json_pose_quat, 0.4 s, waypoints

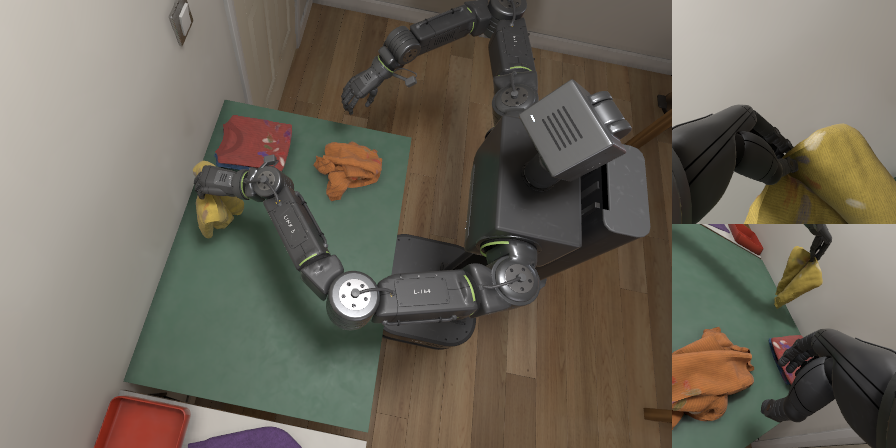R 435 -271 203, 7 6 -100, 76 64 9, 44, tips 13 11 104, 18 67 105, 3 67 105, -10 68 102, -23 70 91. L 744 89 273, 51 0 -86, -86 0 -51, 0, tips 12 -31 104, 18 -44 106, 3 -42 107, -11 -38 103, -23 -40 92. Base. Camera 417 459 1155, 1 -36 -93, -98 -20 7
{"right": {"position": [0.435, -0.271, 0.203], "rotation": [0.018, 0.420, 0.907, 0.040], "gripper": 0.044, "thumb": [0.013, 0.011, 0.104], "index": [0.018, 0.067, 0.105], "middle": [0.003, 0.067, 0.105], "ring": [-0.010, 0.068, 0.102], "little": [-0.023, 0.070, 0.091]}, "left": {"position": [0.744, 0.089, 0.273], "rotation": [0.189, -0.683, 0.680, -0.189], "gripper": 0.000, "thumb": [0.012, -0.031, 0.104], "index": [0.018, -0.044, 0.106], "middle": [0.003, -0.042, 0.107], "ring": [-0.011, -0.038, 0.103], "little": [-0.023, -0.040, 0.092]}, "base": [0.000, 0.000, 0.000]}

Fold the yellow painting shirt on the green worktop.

{"right": {"position": [0.435, -0.270, 0.203], "index": [0.018, 0.068, 0.105], "middle": [0.003, 0.068, 0.105]}, "left": {"position": [0.753, 0.089, 0.267], "rotation": [0.193, -0.682, 0.678, -0.195], "thumb": [0.018, -0.066, 0.084], "index": [0.015, -0.021, 0.094], "middle": [0.005, -0.028, 0.099], "ring": [-0.011, -0.038, 0.102]}}
